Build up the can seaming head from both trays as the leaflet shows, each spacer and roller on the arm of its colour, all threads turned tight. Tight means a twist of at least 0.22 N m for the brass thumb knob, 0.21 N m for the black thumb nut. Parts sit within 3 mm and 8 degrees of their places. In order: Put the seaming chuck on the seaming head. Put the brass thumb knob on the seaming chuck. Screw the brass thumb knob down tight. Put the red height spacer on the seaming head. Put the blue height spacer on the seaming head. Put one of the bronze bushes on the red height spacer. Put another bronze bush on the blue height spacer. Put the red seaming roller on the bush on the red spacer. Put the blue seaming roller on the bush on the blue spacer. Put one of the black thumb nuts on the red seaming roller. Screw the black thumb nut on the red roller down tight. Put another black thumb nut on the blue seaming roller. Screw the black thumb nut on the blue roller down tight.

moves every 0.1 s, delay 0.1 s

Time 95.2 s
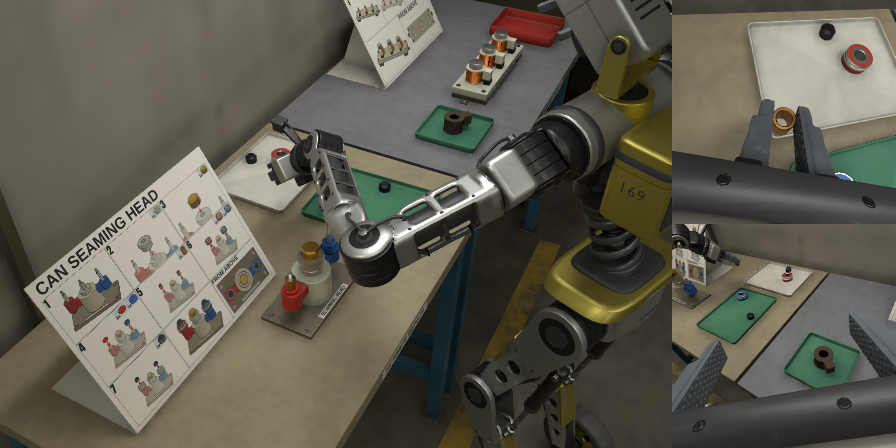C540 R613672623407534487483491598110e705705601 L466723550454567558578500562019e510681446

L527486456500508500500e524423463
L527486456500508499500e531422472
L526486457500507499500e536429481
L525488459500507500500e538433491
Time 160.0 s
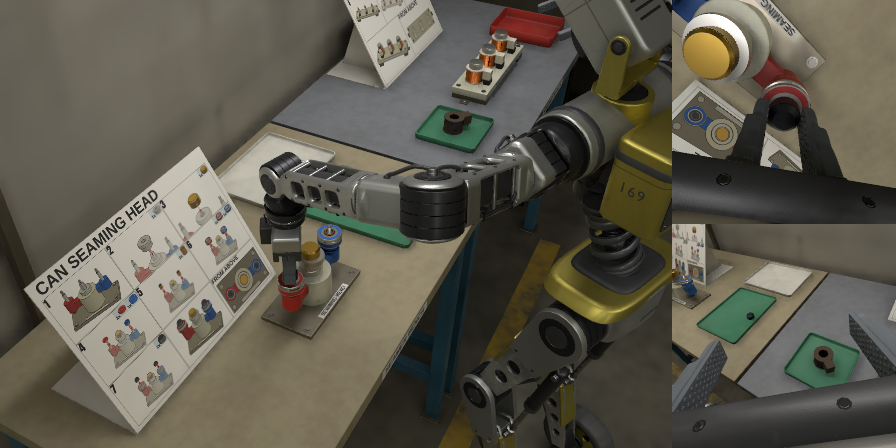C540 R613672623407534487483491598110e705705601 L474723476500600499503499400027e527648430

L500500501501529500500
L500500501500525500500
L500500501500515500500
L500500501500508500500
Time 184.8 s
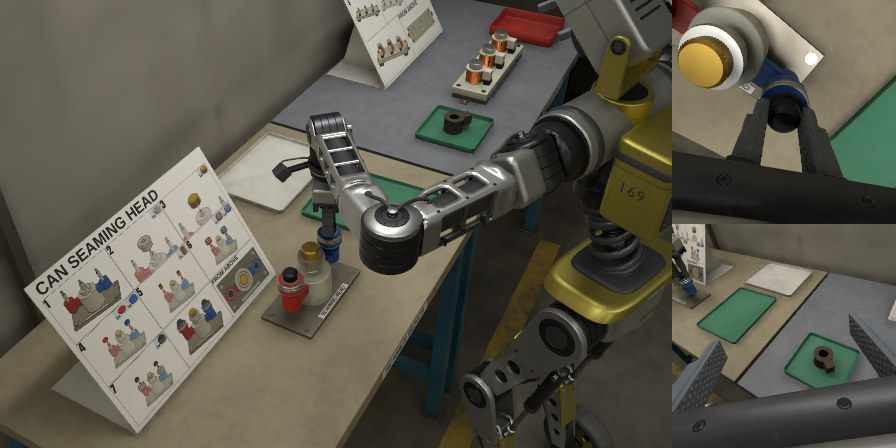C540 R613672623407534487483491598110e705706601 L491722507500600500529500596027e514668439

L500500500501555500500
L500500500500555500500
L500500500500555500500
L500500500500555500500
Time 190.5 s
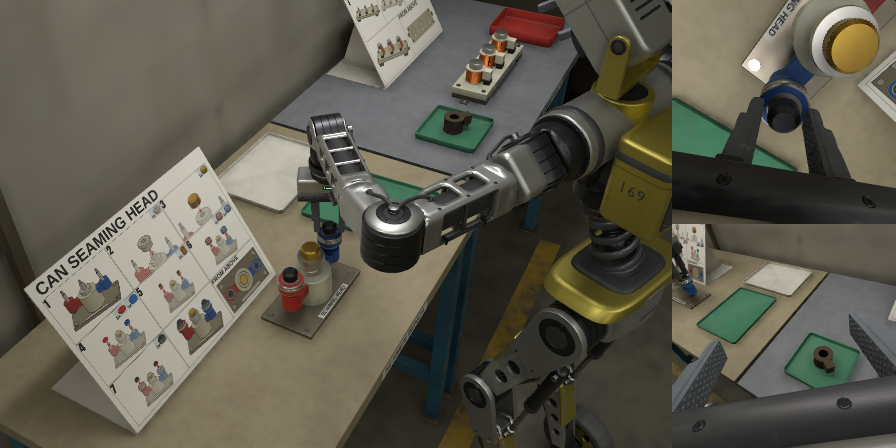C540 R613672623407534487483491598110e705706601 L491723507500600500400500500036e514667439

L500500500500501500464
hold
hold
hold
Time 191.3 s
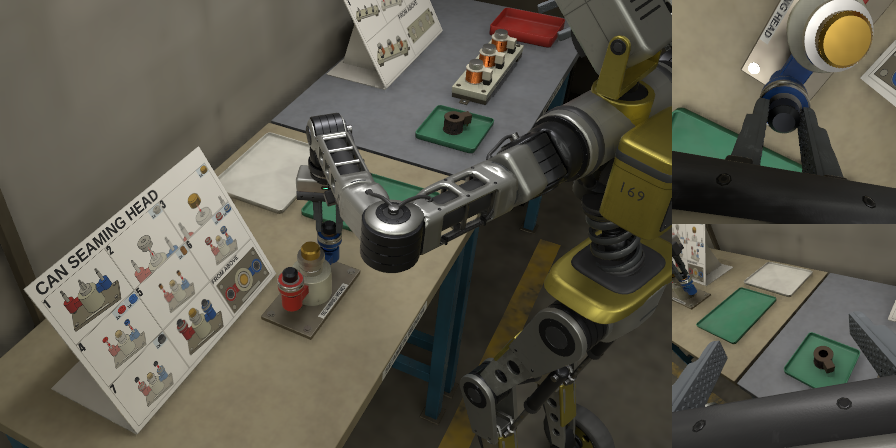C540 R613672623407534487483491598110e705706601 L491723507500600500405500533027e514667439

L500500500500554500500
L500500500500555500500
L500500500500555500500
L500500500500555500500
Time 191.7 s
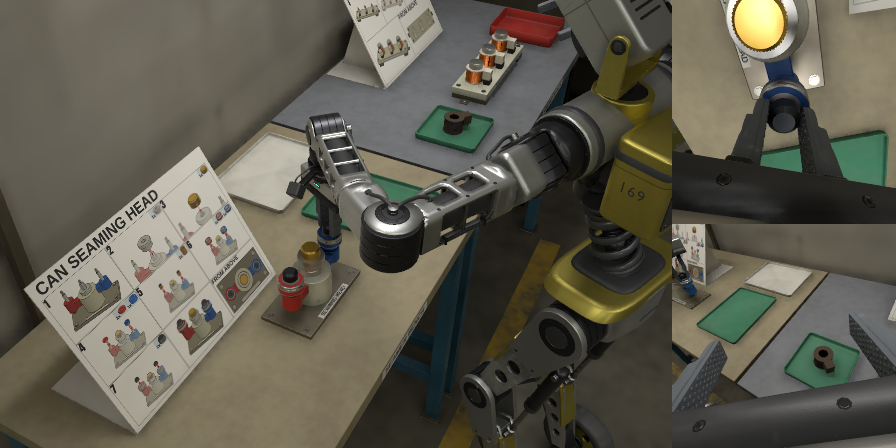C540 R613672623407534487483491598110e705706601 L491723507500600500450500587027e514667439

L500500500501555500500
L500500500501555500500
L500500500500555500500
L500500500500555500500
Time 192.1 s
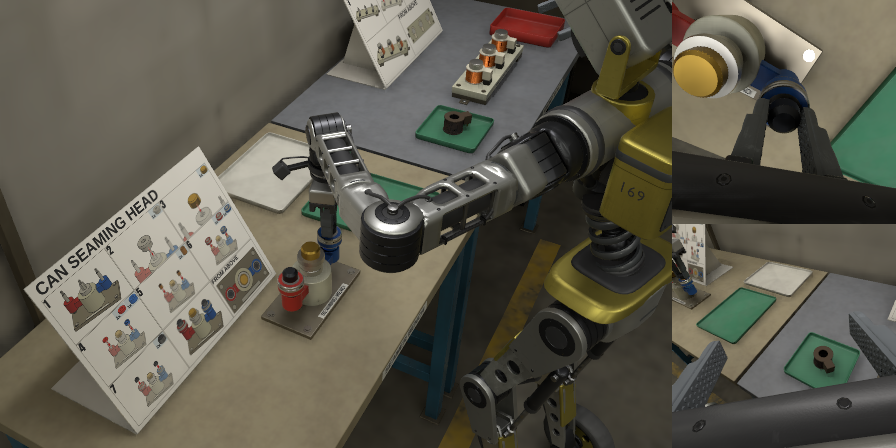C540 R613672624407534487483491598110e705706601 L491723507500600500540500592027e514668439

L500500500501555500500
L500500499501555500500
L500500499500555500500
L500500499500555500500
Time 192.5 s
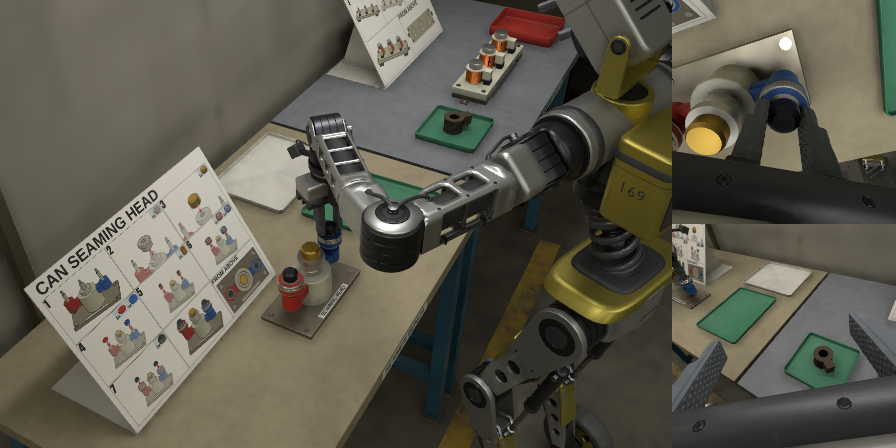C540 R613672624407534487483491598110e705706601 L491723507500600500595500533027e514667439

L500500499500555500500
L500500499500555500500
L500500499500555500500
L500500499500555500500
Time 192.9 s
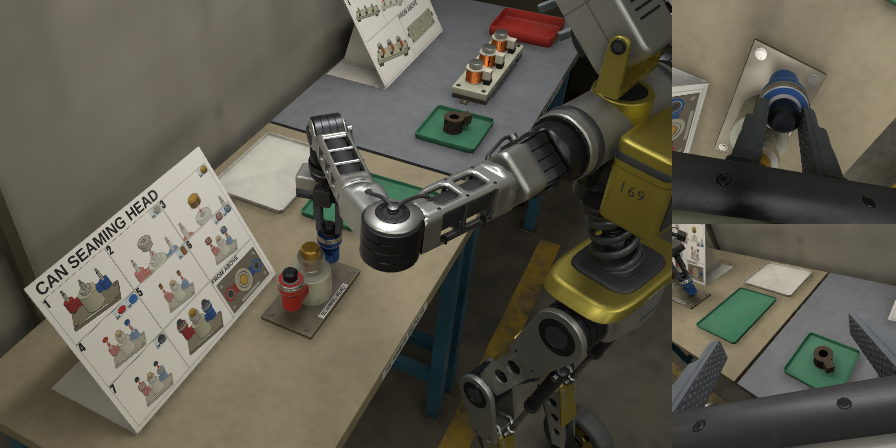C540 R613672624407534487483491598110e705706601 L491723507500600500588500452027e514667439

L500500499500555500500
L500500499500555500500
L499500499500555500500
L499500500500555500500
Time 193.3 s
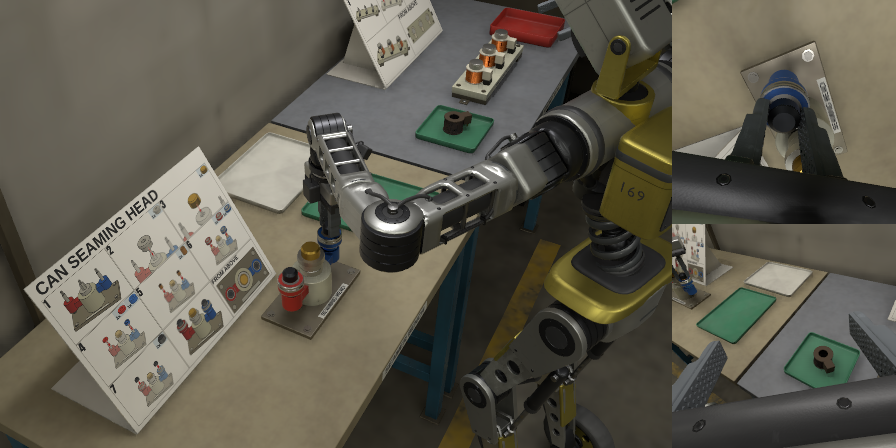C540 R613672624407534487483491598110e705706601 L491723507500600500524500403027e514667439

L499500500500555500500
L499500500501555500500
L499500500501555500500
L500500500500555500500
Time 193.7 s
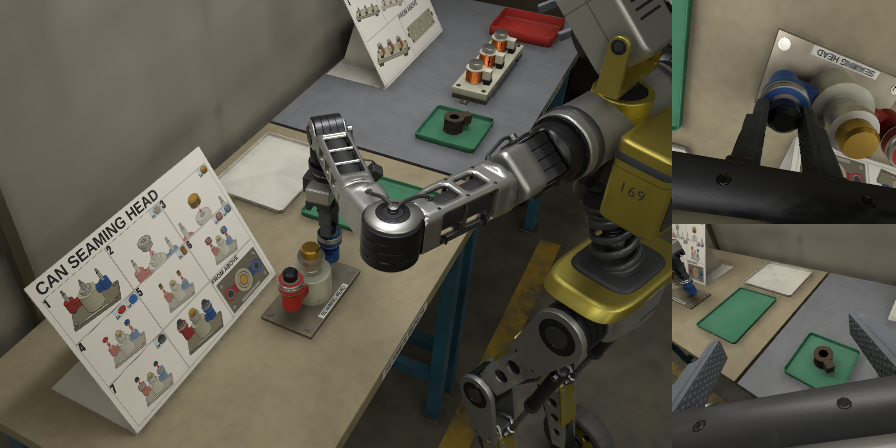C540 R613672624407534487483491598110e705706601 L491723507500600500445500416027e514667439

L500500500500551500500e500503500
L500500500500532500500
L500500500500512500500
hold
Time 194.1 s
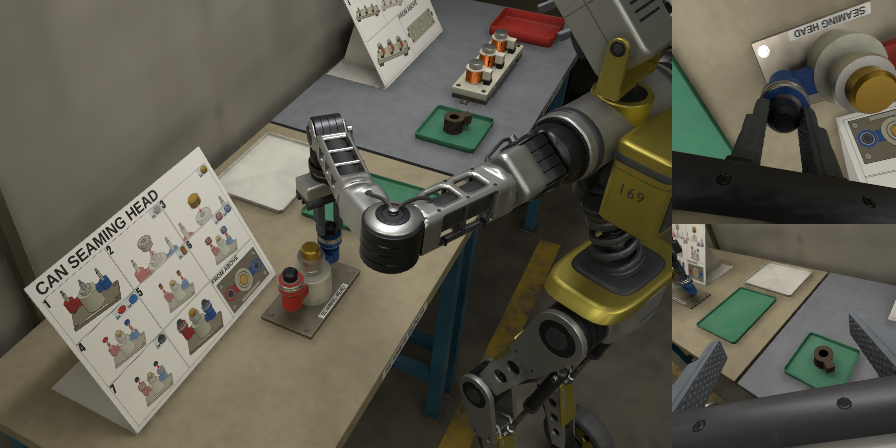C540 R613672623407534487483491598110e705706602 L491723507500600500412500453027e514668439

hold
L500500500500500500510
L500500500500500500509
hold
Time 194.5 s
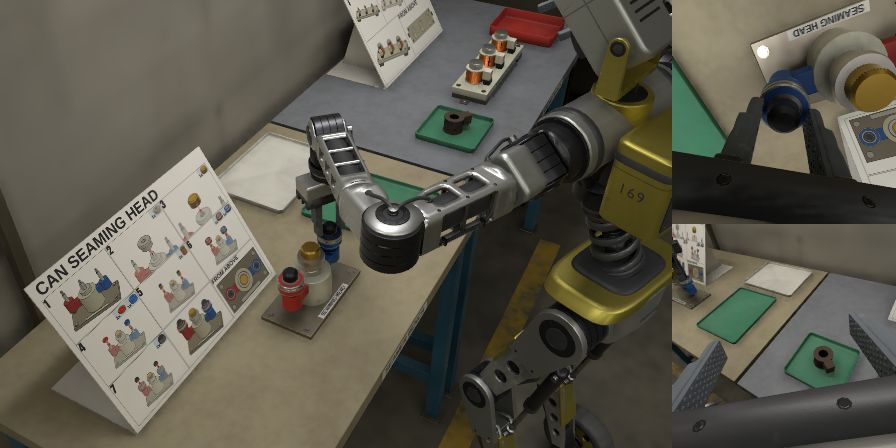C540 R613672623407534487483491598110e705706602 L491723507500600500412500453036e514668439

hold
L500500500500496500500
L500500500500477500500
L500500500500456500500
L500500500500447500500
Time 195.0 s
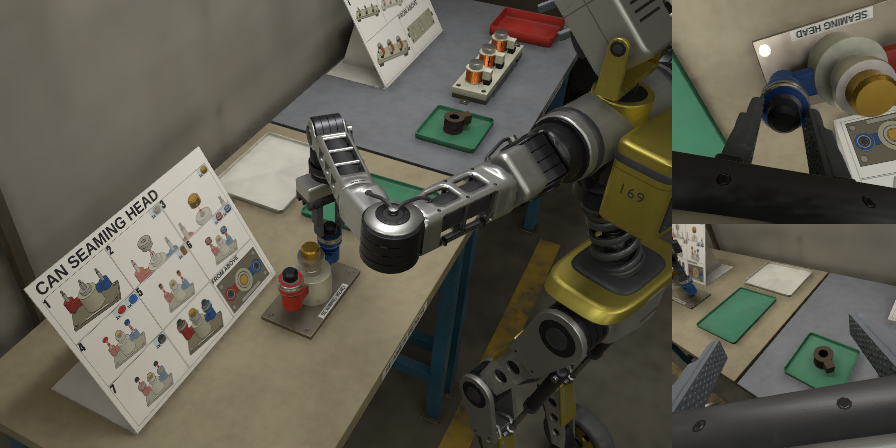C540 R613672623407534487483491598110e705706602 L491723507500600500425500433036e514668439

L500500500500445500500
L500500500500445500500
L500500500500445500500
L500500500500445500500
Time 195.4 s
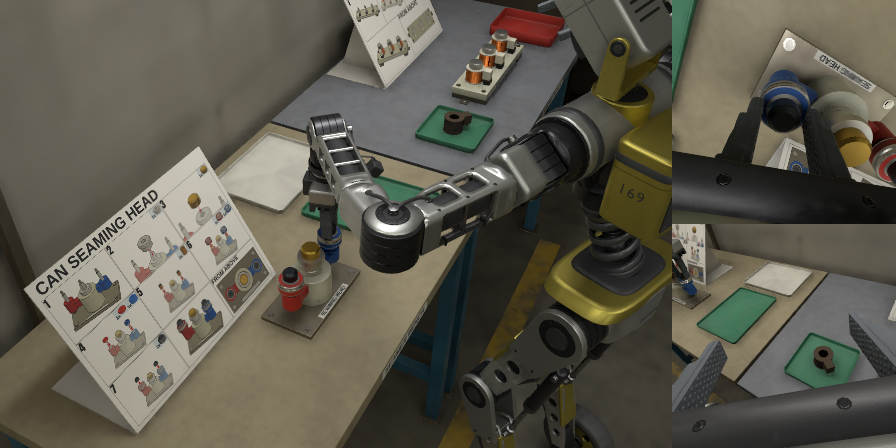C540 R613672623407534487483491598110e705706602 L491723507500600500498500400036e514668439

L500500500500445500500
L500500500500445500500
L500500500500445500500
L500500500500445500500
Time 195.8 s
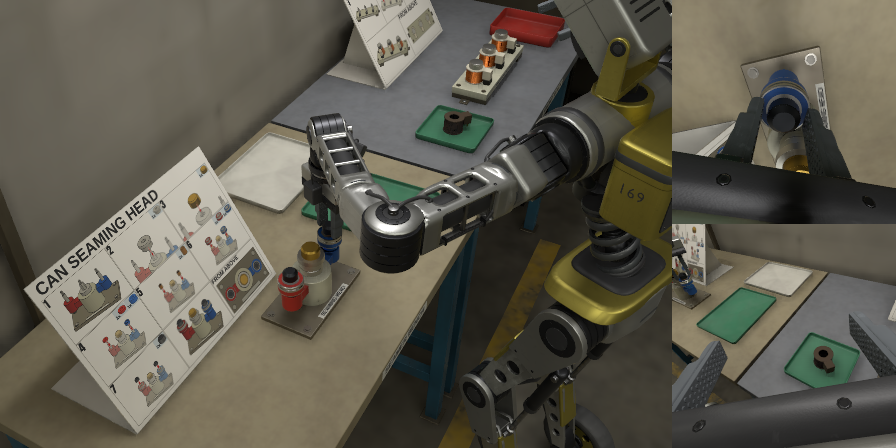C540 R613672623407534487483491598110e705706602 L491723507500600500573500431036e514668439

L500500500500445500500
L500500500500445500500
L499500500500445500500
L499500500500445500500
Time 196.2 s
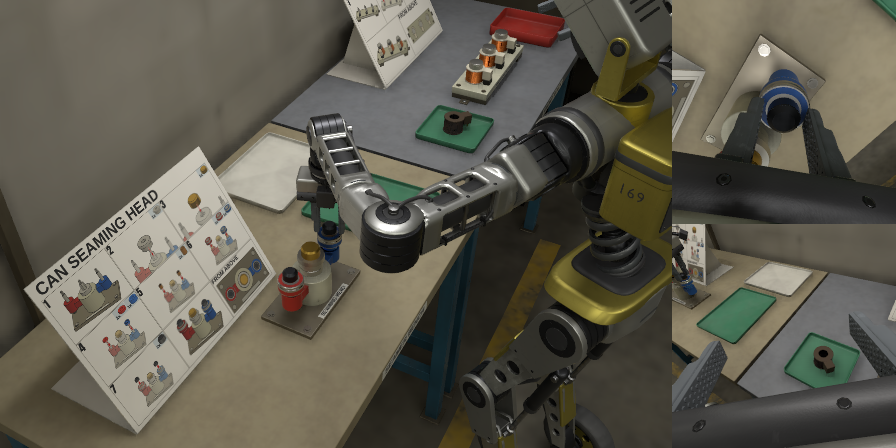C540 R613672623407534487483491598110e705706602 L491723507500600500600500507036e514667439

L500500500500445500500
L501500500500445500500
L500500500500445500500
L500500500500445500500
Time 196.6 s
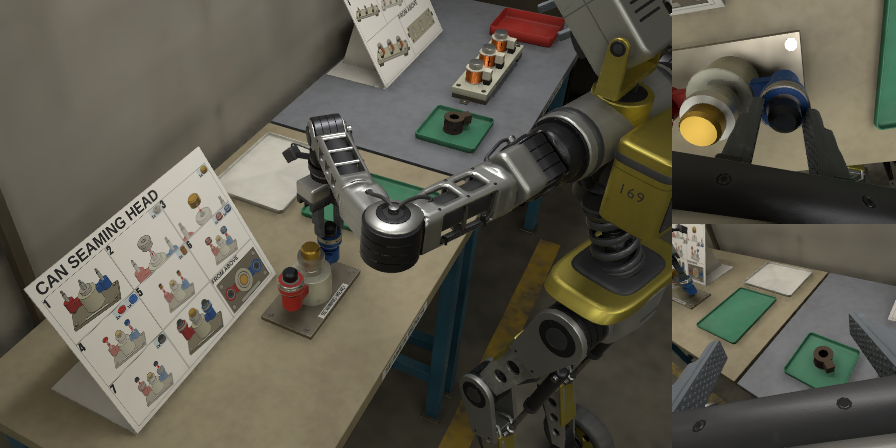C540 R613672623407534487483491598110e705706602 L491723507500600500562500578036e514667439

L500500500500445500500
L500500500500445500500
L500500500500445499500
L500500500500445499500
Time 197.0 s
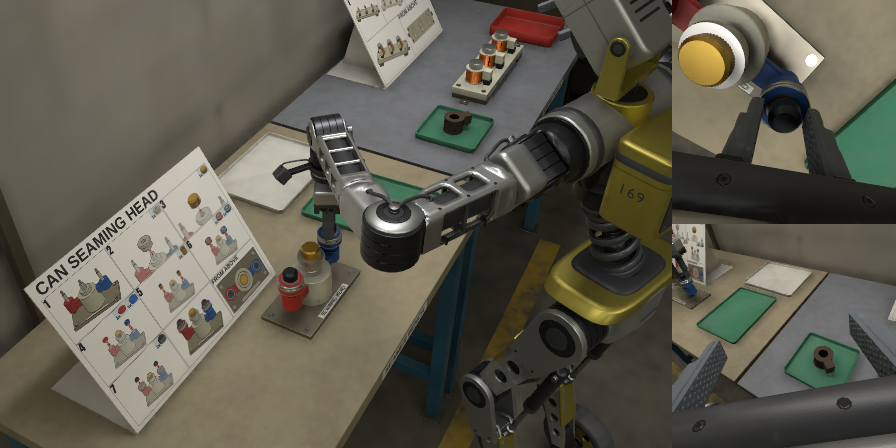C540 R613672623407534487483491598110e705706602 L491723507500600500495500600036e515667438

L500500500499445500500
L500500500499445500500
L500500500500445500500
L500500500500445500500
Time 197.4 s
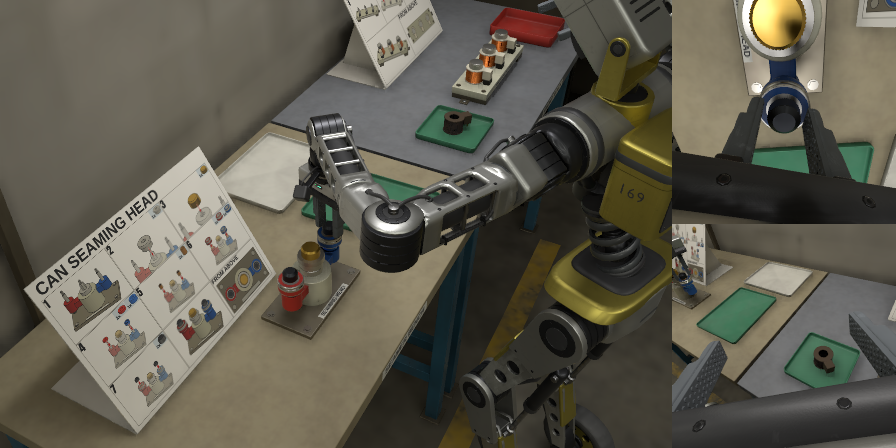C540 R613672624407534487483491598110e705706602 L491723507500600500417500555036e514667439

L500500500500449500500
L500500500500468500500
L500500500
hold
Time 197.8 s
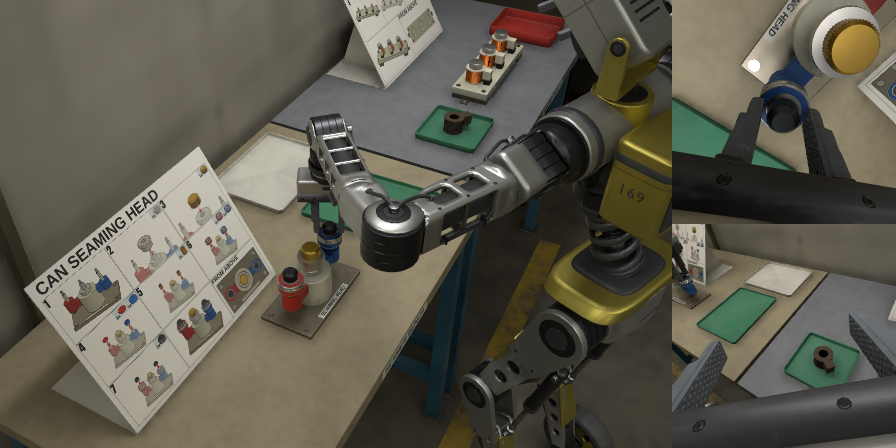C540 R613672623407534487483491598110e705706602 L491723507500600500400500499036e514667439

L500500500500500500464
hold
hold
hold
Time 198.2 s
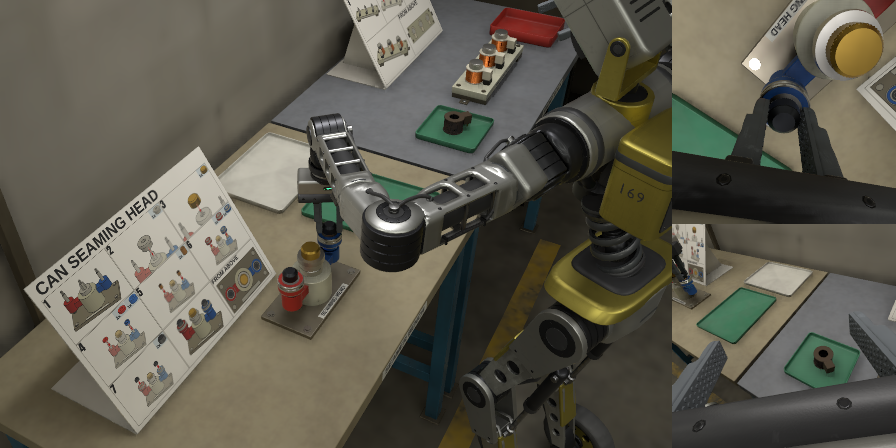C540 R613672623407534487483491598110e705706602 L491723507500600500400500499027e514667439

L500500500500504500500
L500500500500522500500
L500500500500541500500
L500500500500549500500
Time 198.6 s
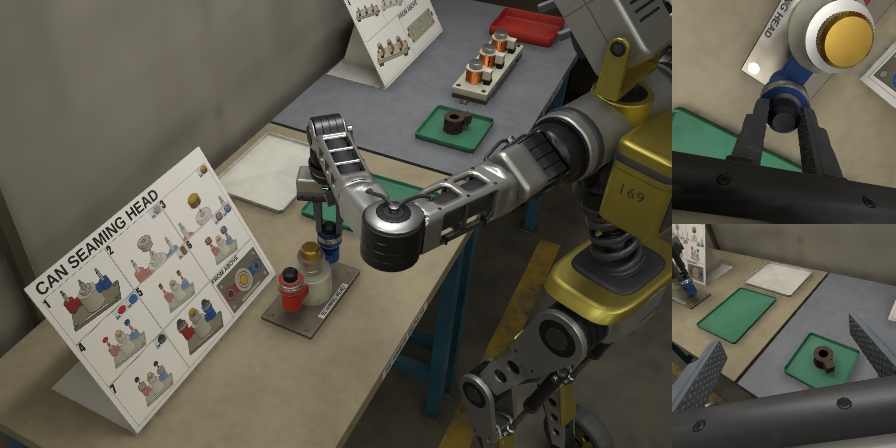C540 R613672623407534487483491598110e705706602 L491723507500600500405500530027e514667439

L500500500500551500500
L500500500500552500500
L500500500500552500500
L500500500500551500500
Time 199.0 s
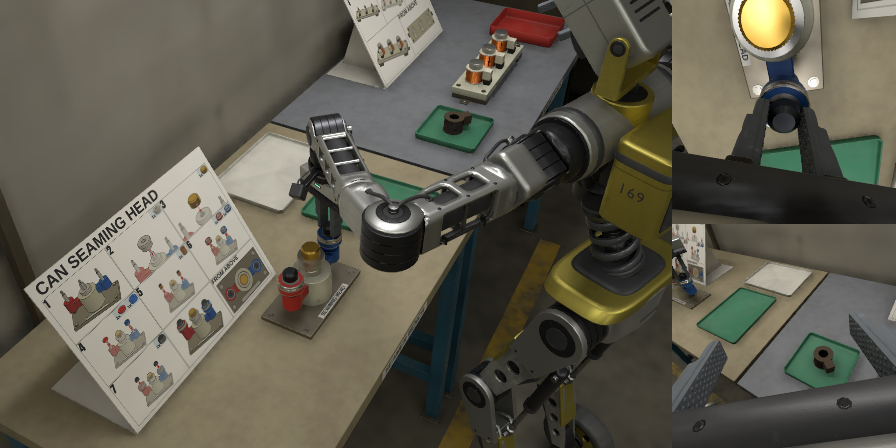C540 R613672623407534487483491598110e705706602 L491723507500600500453500588027e514667439

L500500500500551500500
L500500500500551500500
L500500500500552500500
L500500500500552500500
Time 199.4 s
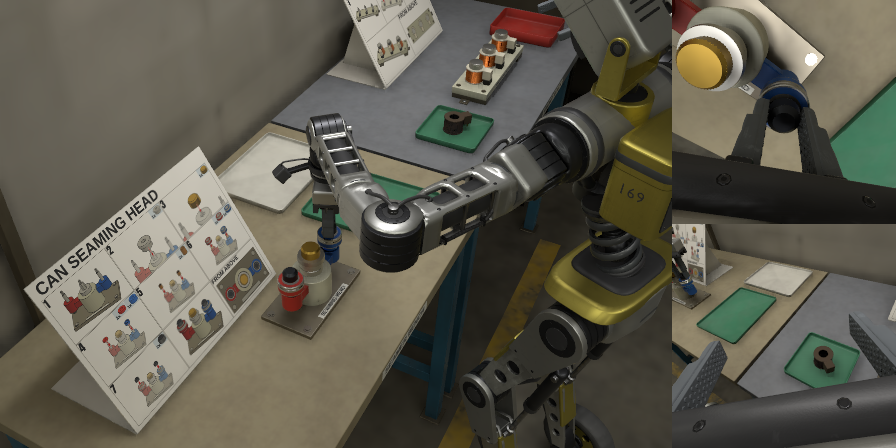C540 R613672623407534487483491598110e705706602 L491723507500600500528500596027e514667439

L500500500500551500500
L500500499500551500500
L500500499500552500500
L500500499500552500500
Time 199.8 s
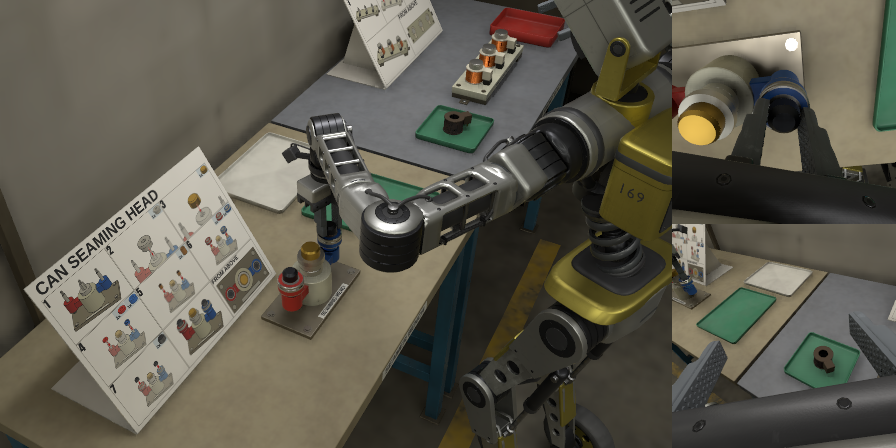C540 R613672624407534487483491598110e705706602 L491723507500600500587500549027e514667439

L500500499500551500500
L500500499500551500500
L500500499500552500500
L500500499500552500500
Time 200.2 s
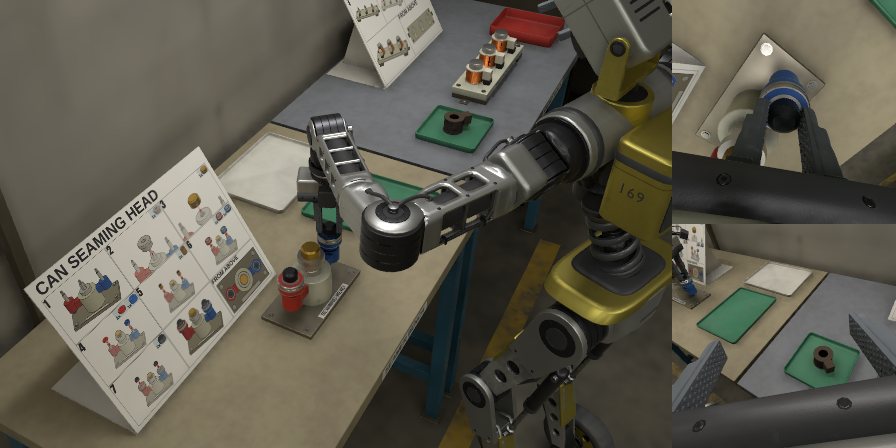C540 R613672624407534487483491598110e705706602 L491723507500600500597500474027e514667439

L500500499500551500500
L500500499500551500500
L500500499500552500500
L499500499500552500500
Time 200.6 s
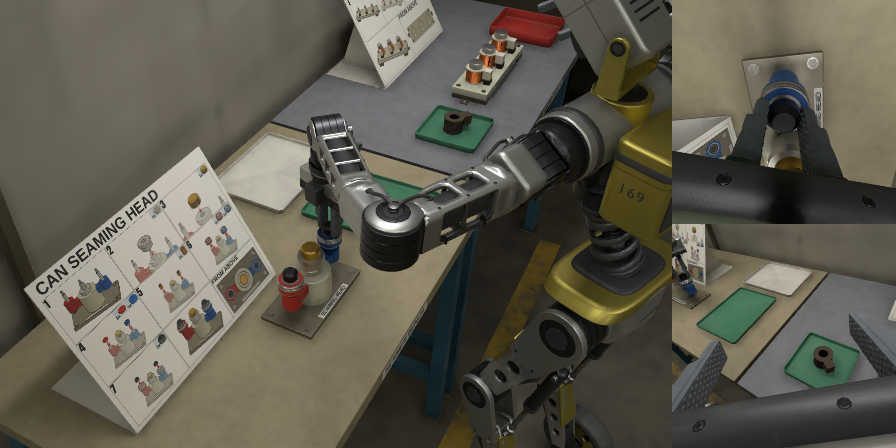C540 R613672624407534487483491598110e705706602 L491723507500600500559500419027e514667439

L499500499500551500500
L499500500500551500500
L500500500500552500500
L501500500500552500500
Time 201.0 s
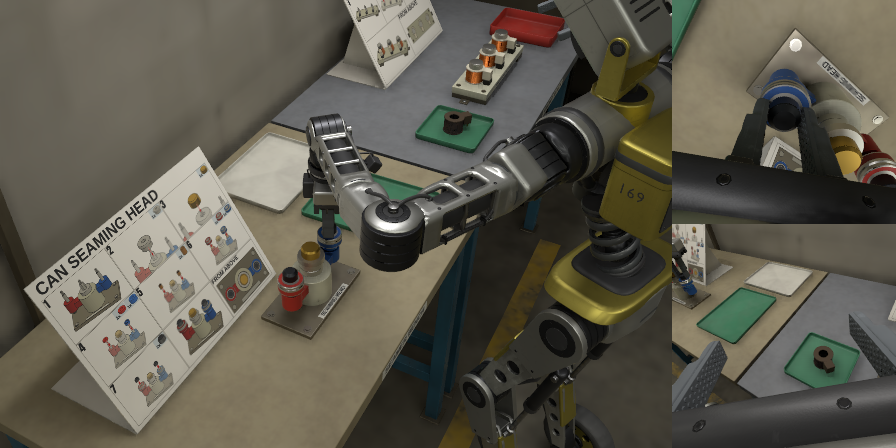C540 R613672624407534487483491598110e705706602 L491723507500600500477500403027e514667439

L501500499500549500500
L500500499500535500500
L499500500500519500500
L500500500500509500500
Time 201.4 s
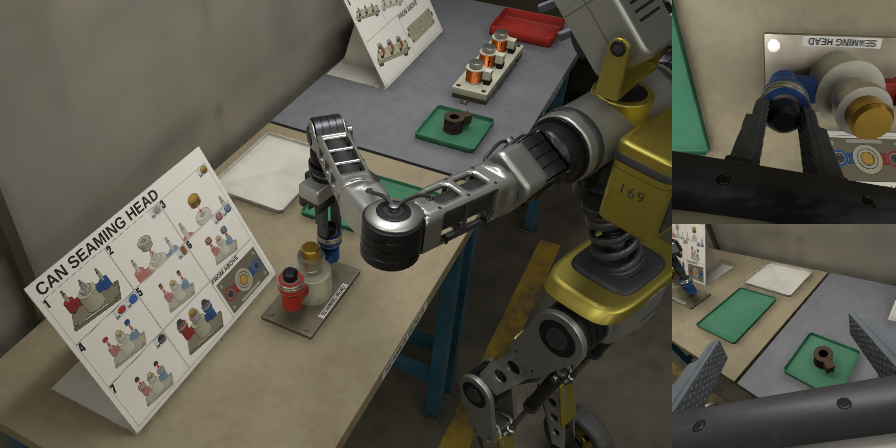C540 R613672624407534487483491598110e705706602 L491723507500600500431500427028e514667439

L500500500500504500500
hold
hold
L500500500500510500500
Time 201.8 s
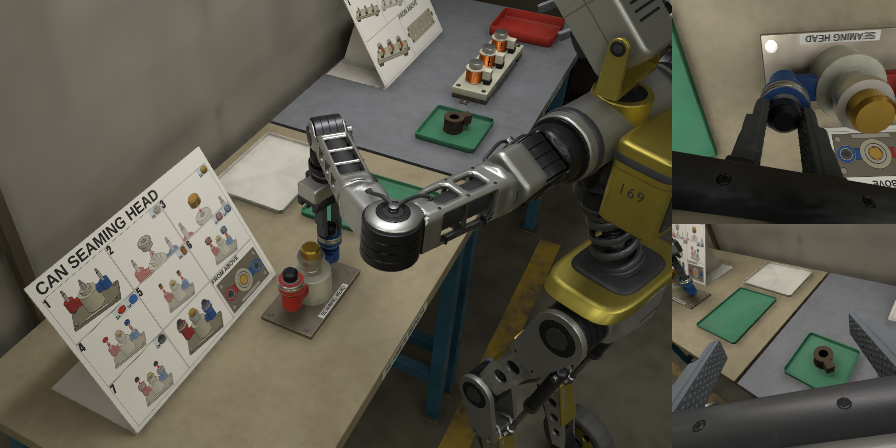C540 R613672623407534487483491598110e705706602 L491723507500600500429500429027e514667439

L500500500500519500500
L500500500500515500500
L500500500500507500500
hold
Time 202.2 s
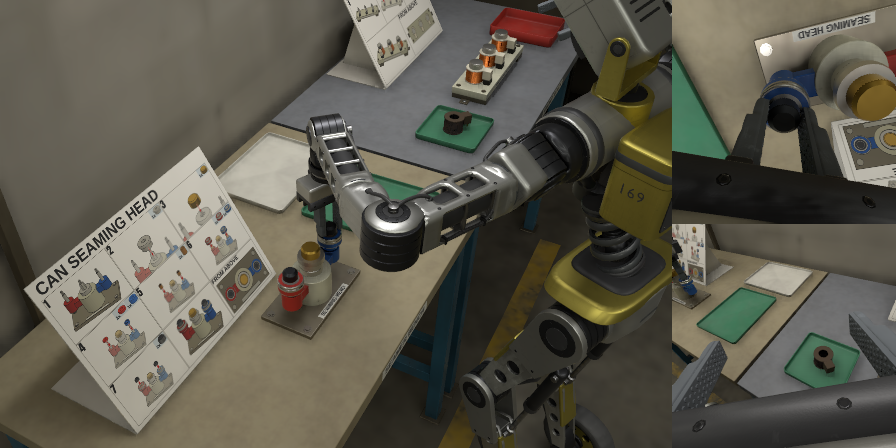C540 R613672623407534487483491598110e705706602 L491723507500600500417500444027e514667439

hold
L500500500500501500510
hold
hold
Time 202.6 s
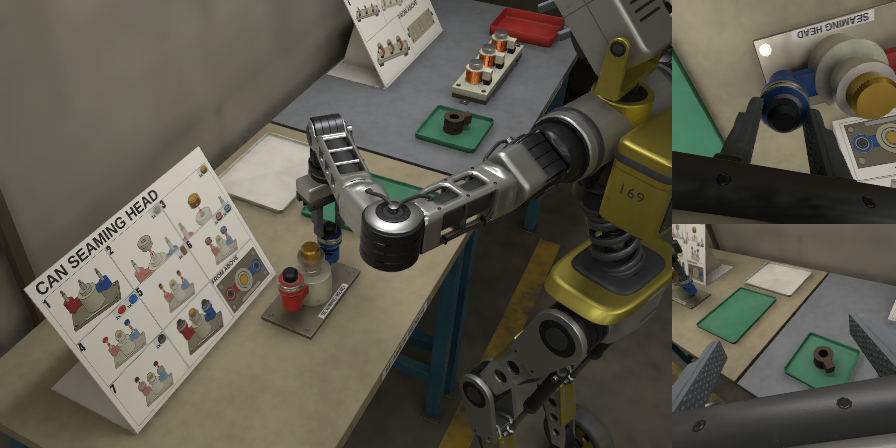C540 R613672623407534487483491598110e705706602 L491723507500600500416500445037e514667439

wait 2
L500497500
L500494500
L500488501
L501483504501499500500
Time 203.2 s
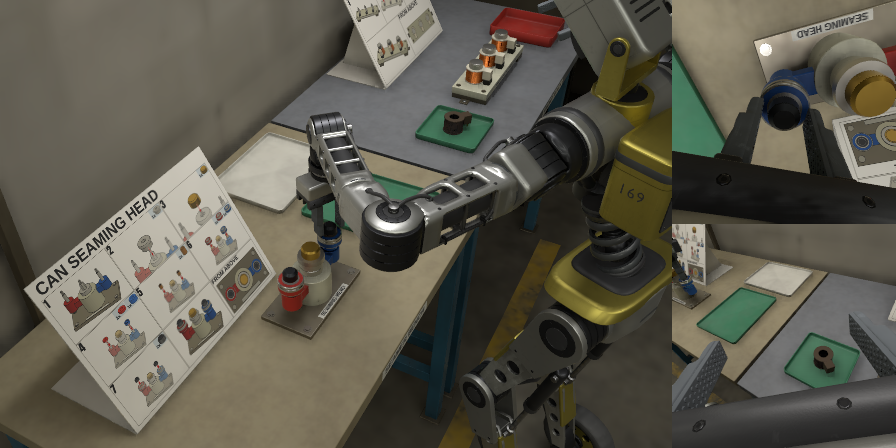C540 R613672623407534487483491598110e705706602 L491721507500600500416500445037e514667439

L507481514505495499500
L512482526510491498504
L514488534513489499500
L516493537514488499506
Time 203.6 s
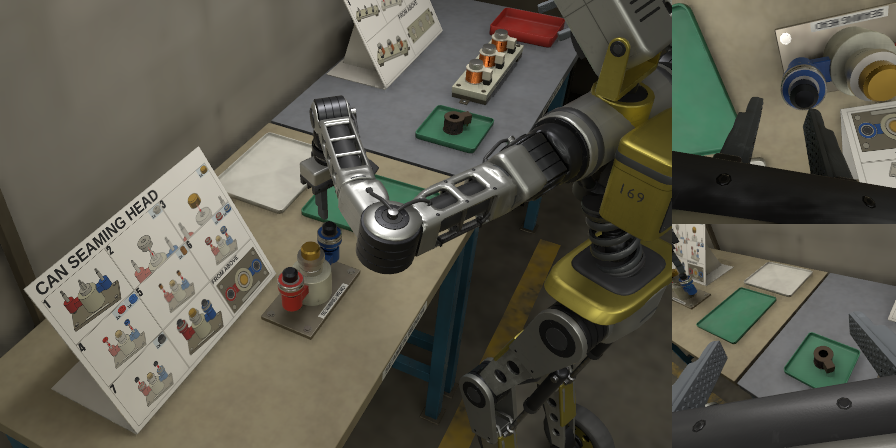C540 R613672623407534487483491598110e705706602 L495713515501599510422507438041e513671441

L516495538515488499500
L515495539515488500507
L515495539515487501500
L515494538515487502506
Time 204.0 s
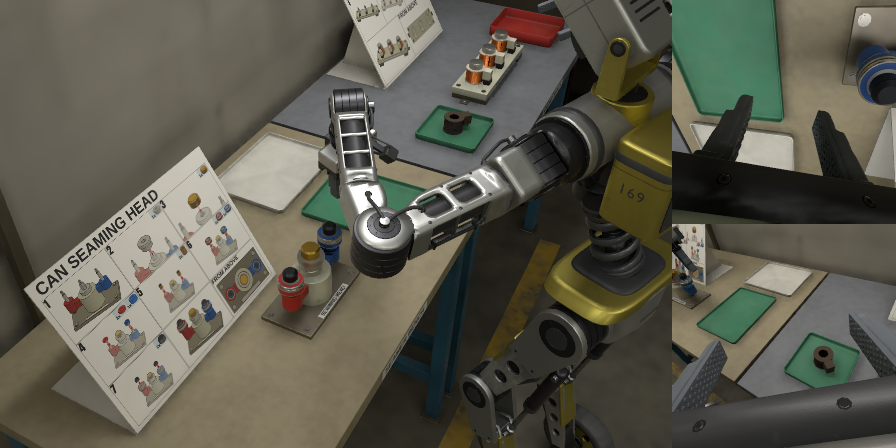C540 R613672623407534487483491598110e705706602 L502711532497595531434522428054e510677445

L514494537515488503500
L514494536514488503500
L513493533513489503500
L510492527511491503500
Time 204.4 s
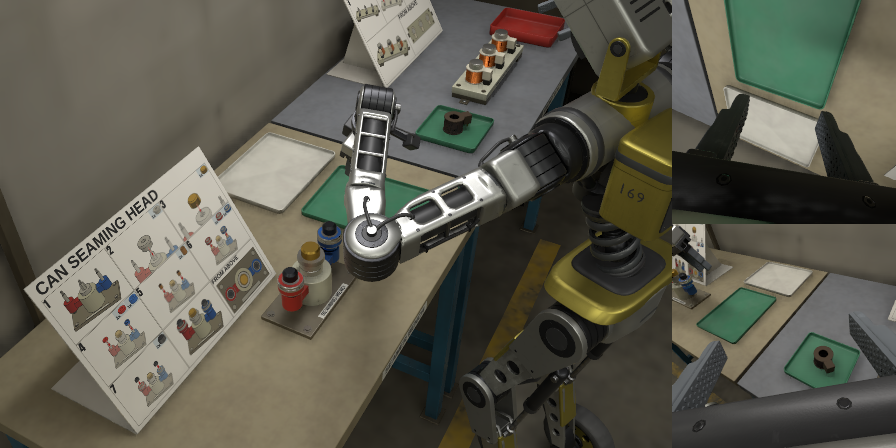C540 R613672623407534487483491598110e705706602 L508708548486586549447536423060e507687454

L505497516508493503500
L501502506506495502500
L500503501503497501500
hold
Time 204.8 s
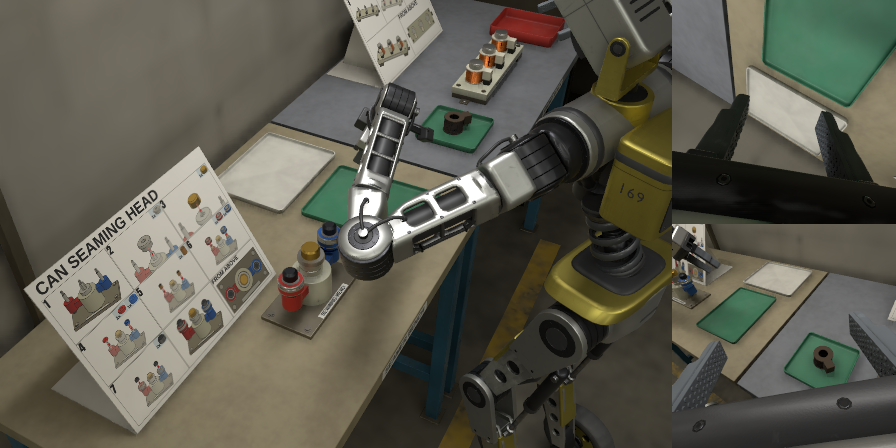C540 R613672623407534487483491598110e705706602 L510708554478579557454543422060e507690456

hold
hold
hold
hold
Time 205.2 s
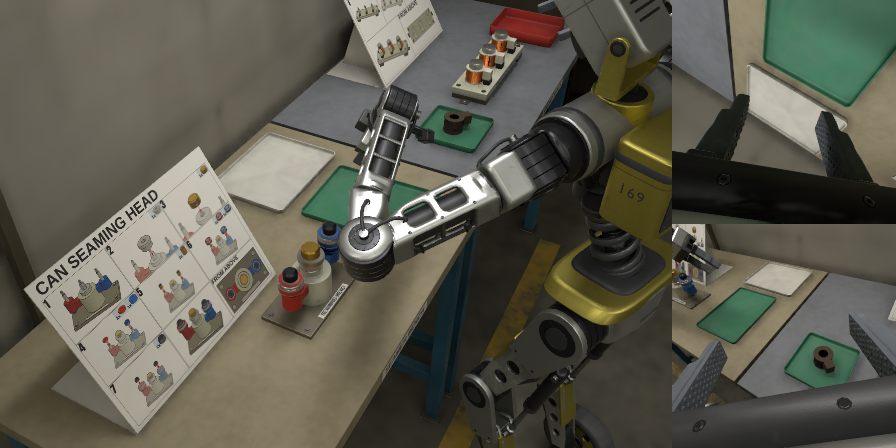C540 R613672623407534487483491598110e705706602 L510708554477579557454543422060e507690457

hold
hold
hold
hold
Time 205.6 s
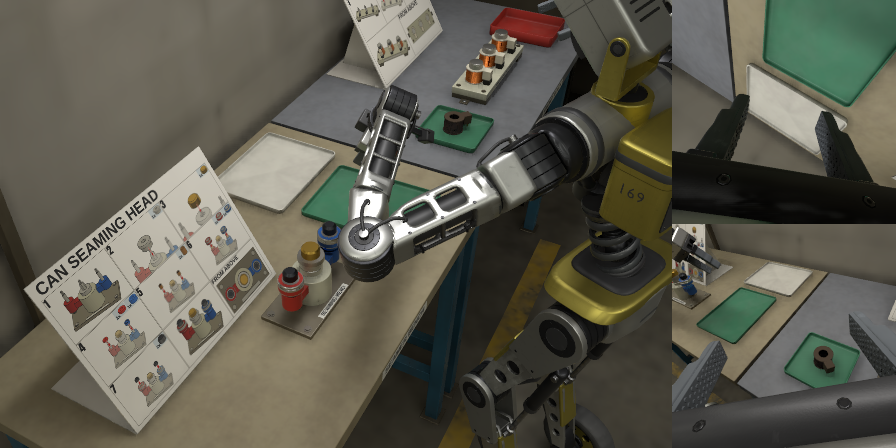C540 R613672623407534487483491598110e705706602 L510708554477579557454543422060e507690457

hold
hold
hold
hold
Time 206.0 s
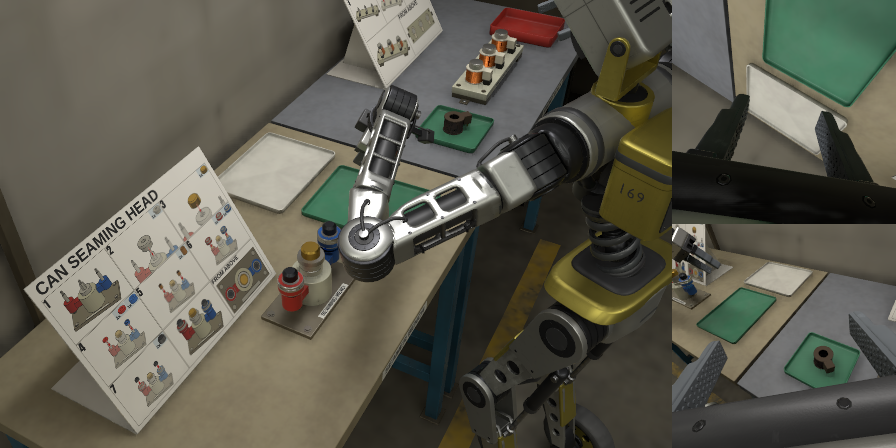C540 R613672623407534487483491598110e705706602 L510708554477579557454543422060e507690457

done
